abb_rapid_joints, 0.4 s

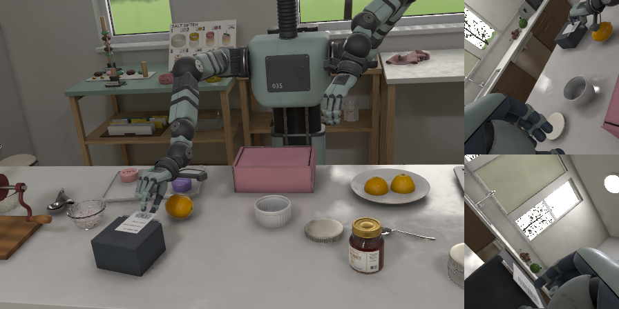R joints 105 13 20 57 9 36 -17, 796 -272 81, 69 -15 -71, 69 -14 71, 15, tips 13 20 104, 13 59 105, 5 36 62, -8 34 56. L joints 156 33 30 113 24 -9 -36, 531 157 202, 11 -6 -99, -90 42 -13, 20, tips 13 -23 104, 17 -56 106, 4 -55 105, -10 -56 102. Torso joints 739. Base. Camera 1788 195 655, -89 -22 -39, -20 97 -10
T_ROB_R: MoveAbsJ [104.8,12.9,19.8,57.3,8.9,35.9,-16.6], vmax, fine, tool0;
T_ROB_R: g_MoveTo 14.6;
T_ROB_R: Set_thumb [12.7,20.3,104.4];
T_ROB_R: Set_index [12.9,58.5,104.9];
T_ROB_R: Set_middle [5.1,36.5,62.3];
T_ROB_R: Set_ring [-8.5,34.0,55.9];
T_ROB_L: MoveAbsJ [155.8,32.9,30.4,112.9,24.3,-8.8,-36.0], vmax, fine, tool0;
T_ROB_L: g_MoveTo 20.0;
T_ROB_L: Set_thumb [13.1,-23.1,104.5];
T_ROB_L: Set_index [17.2,-56.0,105.7];
T_ROB_L: Set_middle [3.6,-55.4,104.9];
T_ROB_L: Set_ring [-10.5,-56.1,102.1];
Set_torso [739.2];
Set_base [0.0,0.0,0.0];

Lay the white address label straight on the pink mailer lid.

T_ROB_R: MoveAbsJ [101.4,11.7,20.0,49.4,8.3,31.6,-16.9], vmax, fine, tool0;
T_ROB_R: Set_thumb [12.9,20.4,104.4];
T_ROB_R: Set_index [12.8,58.2,105.0];
T_ROB_R: Set_middle [4.7,36.9,62.6];
T_ROB_R: Set_ring [-8.5,34.0,56.0];
T_ROB_L: MoveAbsJ [155.9,32.9,30.4,113.0,24.3,-8.8,-36.0], vmax, fine, tool0;
T_ROB_L: Set_thumb [12.9,-23.1,104.5];
T_ROB_L: Set_middle [3.7,-55.0,104.9];
T_ROB_L: Set_ring [-10.4,-55.9,102.0];
Set_base [0.1,0.0,0.0];
